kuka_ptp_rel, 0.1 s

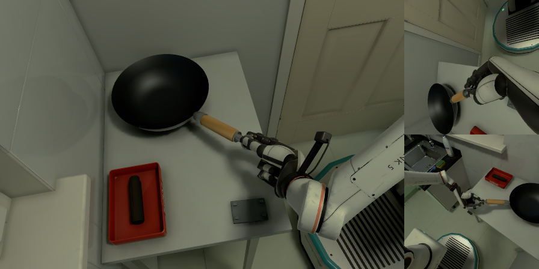R joints -7 24 114 147 -79 102, 555 -192 930, 45 -86 -24, -67 -14 -73, 0, tips 20 60 175, 35 75 178, 10 74 177, -14 59 80, -31 59 73. Torso joints 465. Base. Camera 753 179 1611, -12 -53 -84, -94 33 -8

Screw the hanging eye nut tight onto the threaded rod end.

PTP_REL {A1 1.49, A2 -3.90, A3 3.73, A4 -4.20, A5 9.15, A6 5.96}
GRIP(0.3)
